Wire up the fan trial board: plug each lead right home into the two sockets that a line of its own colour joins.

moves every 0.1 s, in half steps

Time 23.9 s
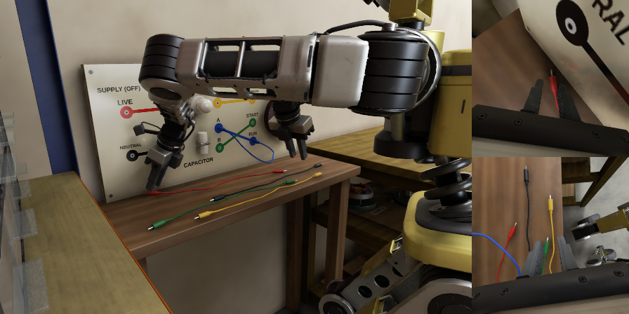C516 R543560456529591531572500431026e562484497 L438575442458590511527501596026e473497370

L493536512500508494500
L494528510
L493518508500502500500
L496510505
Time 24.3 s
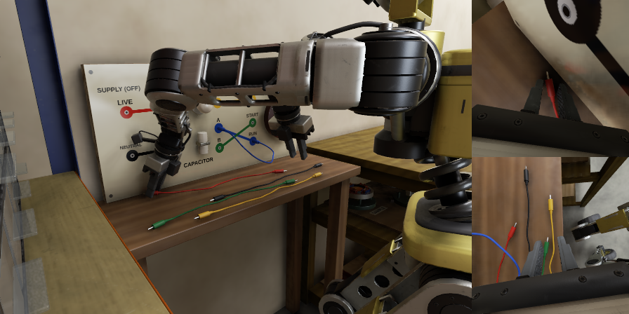C516 R543560456529591531572500431026e562484497 L437580444460591512530500595026e474502373

L499504502500500500500
hold
L500504500500500500474
hold
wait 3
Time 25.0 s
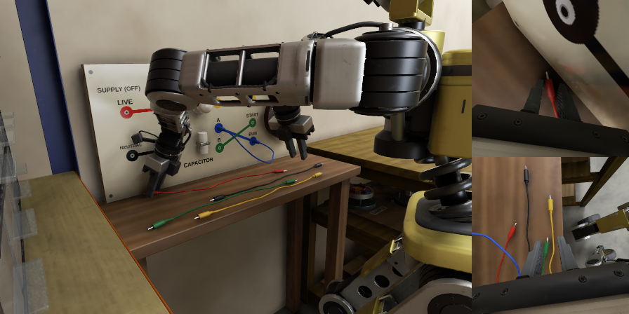C516 R543560456529591531572500431026e562484497 L437580444459591512530500595017e474502373

hold
hold
hold
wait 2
R494496493500502500500 L503496493500496500500
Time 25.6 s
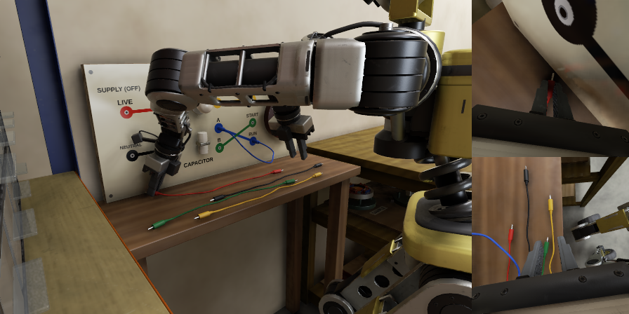C516 R543560456529591530572500431026e562484497 L437580444459591512530500595011e474502373

R486492482500504500500 L503484482500492500500
R470484467500506500500 L494462461500486500500
R454480458500506500500 L481448443501480498500
R433478458500506500500 L463440430501476498500
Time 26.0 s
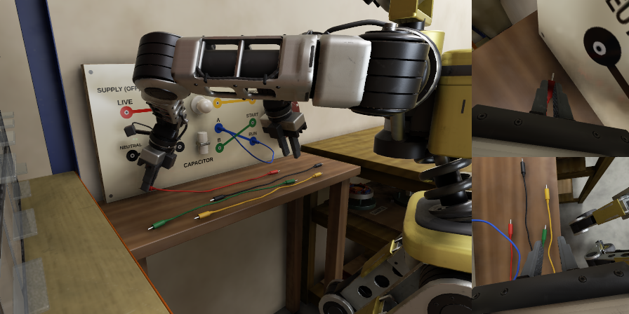C516 R535557449531591529569500428026e556483492 L434572435459591508519500598011e472497367

R414482466500508500500 L452438421498474499500
R403488479500508500500 L444438418497472501500
R400494493500508500500 L442442419500470500500e497470452
R401500506500506500500 L440444418500470500500e500472457
